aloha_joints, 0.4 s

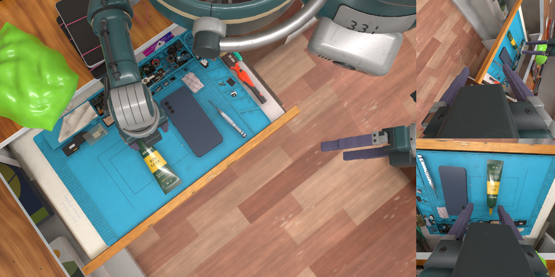R joints 70 72 -67 97 83 -94 -18, 328 -360 94, 1 -1 -100, 66 -75 1, 58. L joints 55 47 -58 120 86 -62 65, 315 16 129, 10 -70 -71, 1 -71 70, 80. Torso joints 378. Camera 474 -230 886, -19 -1 -98, -13 99 1
[0.963, 0.818, -1.021, 2.090, 1.501, -1.084, 1.134, 1.00, 1.215, 1.258, -1.173, 1.687, 1.455, -1.640, -0.320, 0.72, 0.378]

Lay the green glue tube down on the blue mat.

[0.963, 0.818, -1.021, 2.090, 1.500, -1.084, 1.135, 1.00, 1.244, 1.257, -1.152, 1.720, 1.479, -1.695, -0.286, 1.00, 0.378]
